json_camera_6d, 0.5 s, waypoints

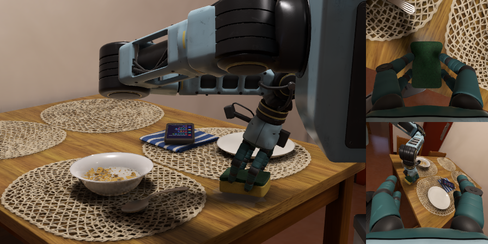R 400 -169 1061, -95 32 1, -20 -60 77, 112, tips 19 -66 131, 19 66 131, -19 66 131, -19 -66 131. L 130 109 1051, -30 87 39, 40 -26 88, 45, tips 19 30 131, 19 -32 131, -19 -34 131, -19 34 131. Camera 441, 0 -96 -28
{"right": {"position": [0.400, -0.169, 1.061], "rotation": [-0.258, -0.730, -0.633, -0.196, -0.602, 0.774], "gripper": 0.112, "thumb": [0.019, -0.066, 0.131], "index": [0.019, 0.066, 0.131], "middle": [-0.019, 0.066, 0.131], "ring": [-0.019, -0.066, 0.131]}, "left": {"position": [0.130, 0.109, 1.051], "rotation": [-0.865, -0.420, 0.274, 0.403, -0.258, 0.878], "gripper": 0.045, "thumb": [0.019, 0.030, 0.131], "index": [0.019, -0.032, 0.131], "middle": [-0.019, -0.034, 0.131], "ring": [-0.019, 0.034, 0.131]}}

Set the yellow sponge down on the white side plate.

{"right": {"position": [0.400, -0.169, 1.061], "rotation": [-0.258, -0.729, -0.634, -0.197, -0.602, 0.774], "gripper": 0.112, "thumb": [0.019, -0.066, 0.131], "index": [0.019, 0.066, 0.131], "middle": [-0.019, 0.066, 0.131], "ring": [-0.019, -0.066, 0.131]}, "left": {"position": [0.145, 0.057, 1.101], "rotation": [-0.748, -0.473, 0.465, 0.612, -0.221, 0.759], "gripper": 0.030, "thumb": [0.019, 0.027, 0.131], "index": [0.019, -0.028, 0.131], "middle": [-0.019, -0.030, 0.131], "ring": [-0.019, 0.030, 0.131]}}
